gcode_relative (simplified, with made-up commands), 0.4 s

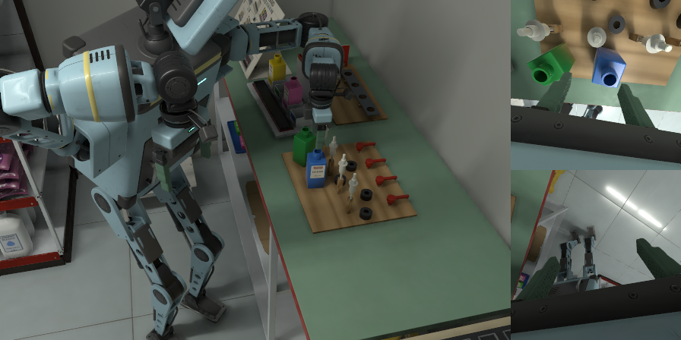R 357 -244 428, 0 0 -100, 0 -100 0, 110. L 385 285 173, 0 1 -100, 63 -78 -1, 67. Base. Camera 888 -787 1091, -42 62 -67, 83 56 0

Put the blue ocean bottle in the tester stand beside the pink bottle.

T2 G91 G1 X13.8 Y-16.5 Z-0.1 A0.1 B0.2 C-0.8 S67.2
